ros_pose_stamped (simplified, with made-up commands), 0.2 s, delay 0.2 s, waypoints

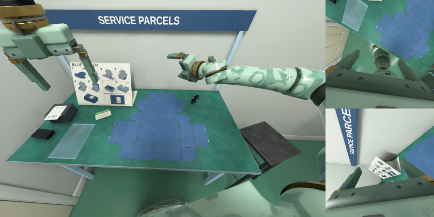R 615 -217 346, 90 35 -25, -3 -52 -85, 110. L 454 153 423, 0 0 -100, 0 -100 0, 110. Base. Head -15 46. Camera 140 -21 585, 67 -18 -72, -26 -96 0
right_pose: {position: {x: 0.6147, y: -0.2174, z: 0.3459}, orientation: {x: -0.743, y: 0.272, z: -0.458, w: 0.406}}
right_gripper: {position: 0.1100}
left_pose: {position: {x: 0.4538, y: 0.1535, z: 0.4231}, orientation: {x: 1.000, y: 0.002, z: 0.002, w: 0.001}}
left_gripper: {position: 0.1100}
base: {forward: 0.0000, left: 0.0000, turn_left: 0.000}
head: {pan: -0.268, tilt: 0.806}

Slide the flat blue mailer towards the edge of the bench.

right_pose: {position: {x: 0.5779, y: -0.2865, z: 0.2512}, orientation: {x: -0.672, y: 0.586, z: -0.325, w: 0.314}}
left_pose: {position: {x: 0.4531, y: 0.1533, z: 0.4230}, orientation: {x: 1.000, y: 0.002, z: 0.002, w: 0.001}}
base: {forward: 0.0001, left: -0.0005, turn_left: 0.000}
